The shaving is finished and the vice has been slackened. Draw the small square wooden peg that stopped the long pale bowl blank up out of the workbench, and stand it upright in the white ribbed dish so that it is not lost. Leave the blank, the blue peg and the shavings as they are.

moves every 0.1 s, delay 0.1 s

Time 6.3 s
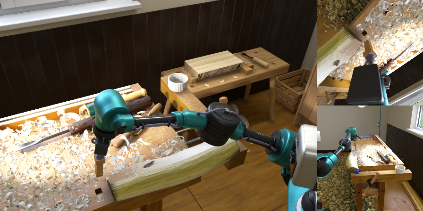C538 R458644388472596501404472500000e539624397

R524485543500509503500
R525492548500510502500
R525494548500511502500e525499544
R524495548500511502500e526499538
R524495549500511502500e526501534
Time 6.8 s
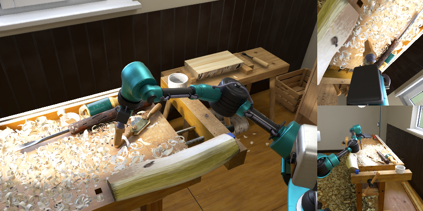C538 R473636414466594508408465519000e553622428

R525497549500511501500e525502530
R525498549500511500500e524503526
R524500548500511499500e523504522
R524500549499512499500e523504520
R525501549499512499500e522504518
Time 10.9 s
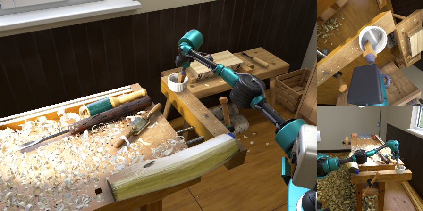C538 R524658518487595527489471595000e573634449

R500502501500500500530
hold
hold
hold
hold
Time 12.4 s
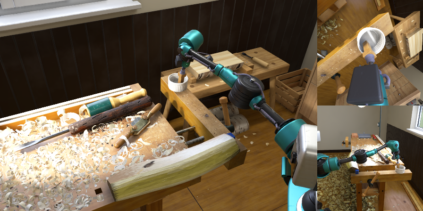C538 R523658519486594530488468594040e571634448

R498501503502500502500
R498501503502500501500
hold
hold
hold
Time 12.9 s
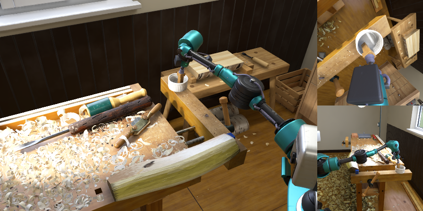C538 R523658520485593532489466593040e571634449

R499500501501500501500
R499498502
R500497502
R499496500501500501500
R500492500
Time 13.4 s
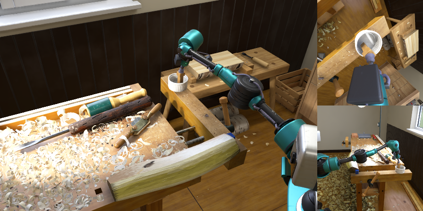C538 R522657521484593533489465593040e571634448

R502488499
R501484494
R505482493
R508479489499500500500
R509477485499500501500
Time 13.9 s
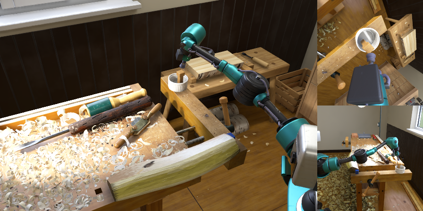C538 R524649518483593534490464593040e575632450

R510478484499500502500
R510480486
R508483488499499501500
R506487490
R503493495
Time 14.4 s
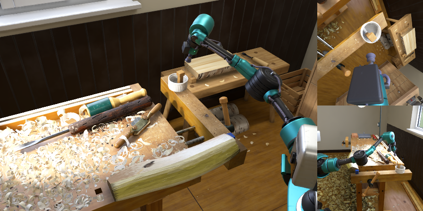C538 R529638511480593532490465593040e587630455

R501498499
R500500500
hold
hold
hold
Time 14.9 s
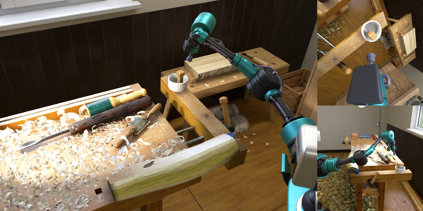C538 R529637510480593532490466593040e588630455

hold
hold
hold
hold
hold
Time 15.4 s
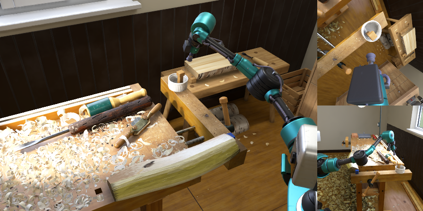C538 R529637510480593532490466593040e588630455

done
